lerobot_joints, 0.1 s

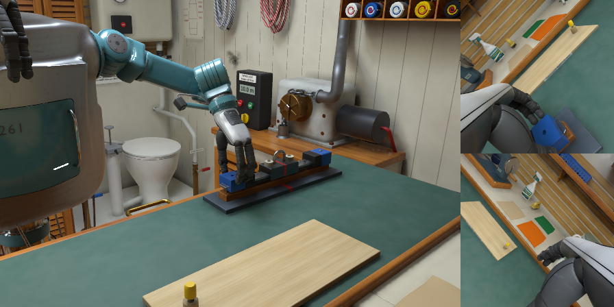R joints 135 40 -78 124 94 -100 84, 409 -129 326, 0 0 -100, 100 0 0, 96, tips 15 -12 123, 21 106 124, 4 106 125. L joints 44 63 -31 129 52 -78 37, 478 274 70, 0 0 -100, -98 22 0, 47, tips 15 -13 124, 24 -75 126, 6 -75 126. Torso joints 239. Camera 1001 -343 391, -62 72 -32, 75 66 1
{"right_j1.pos": 135.0, "right_j2.pos": 40.2, "right_j3.pos": -77.7, "right_j4.pos": 124.0, "right_j5.pos": 94.2, "right_j6.pos": -99.9, "right_j7.pos": 84.0, "right_grip.pos": 100, "right_thumb_x.pos": 15.0, "right_thumb_y.pos": -12.0, "right_thumb_z.pos": 123.1, "right_index_x.pos": 21.2, "right_index_y.pos": 105.6, "right_index_z.pos": 124.3, "right_middle_x.pos": 4.0, "right_middle_y.pos": 106.3, "right_middle_z.pos": 125.3, "left_j1.pos": 43.6, "left_j2.pos": 63.0, "left_j3.pos": -31.2, "left_j4.pos": 128.7, "left_j5.pos": 52.3, "left_j6.pos": -77.5, "left_j7.pos": 37.1, "left_grip.pos": 49, "left_thumb_x.pos": 14.9, "left_thumb_y.pos": -13.2, "left_thumb_z.pos": 124.4, "left_index_x.pos": 23.9, "left_index_y.pos": -75.1, "left_index_z.pos": 125.5, "left_middle_x.pos": 6.4, "left_middle_y.pos": -74.6, "left_middle_z.pos": 125.7, "t1.pos": 238.8}

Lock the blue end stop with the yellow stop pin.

{"right_j1.pos": 134.9, "right_j2.pos": 40.2, "right_j3.pos": -77.7, "right_j4.pos": 123.9, "right_j5.pos": 94.1, "right_j6.pos": -99.9, "right_j7.pos": 83.8, "right_grip.pos": 100, "right_thumb_x.pos": 15.0, "right_thumb_y.pos": -12.0, "right_thumb_z.pos": 123.1, "right_index_x.pos": 21.2, "right_index_y.pos": 105.6, "right_index_z.pos": 124.3, "right_middle_x.pos": 4.0, "right_middle_y.pos": 106.3, "right_middle_z.pos": 125.3, "left_j1.pos": 50.6, "left_j2.pos": 57.4, "left_j3.pos": -32.9, "left_j4.pos": 127.4, "left_j5.pos": 52.5, "left_j6.pos": -84.7, "left_j7.pos": 37.9, "left_grip.pos": 61, "left_thumb_x.pos": 14.9, "left_thumb_y.pos": -10.2, "left_thumb_z.pos": 124.4, "left_index_x.pos": 23.9, "left_index_y.pos": -82.4, "left_index_z.pos": 125.5, "left_middle_x.pos": 6.4, "left_middle_y.pos": -83.2, "left_middle_z.pos": 125.6, "t1.pos": 238.8}
